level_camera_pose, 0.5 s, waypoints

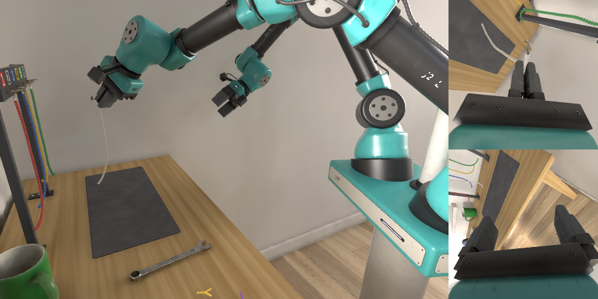R -16 194 1008, -76 60 -25, 18 56 81, 94. L -300 114 678, -66 74 14, -67 -66 34, 5. Camera 397, 0 34 94, 100 1 0
R496549502424560475518556581094 L425528419434574514433434534005

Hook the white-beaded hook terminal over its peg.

L411513390417556497461446574000
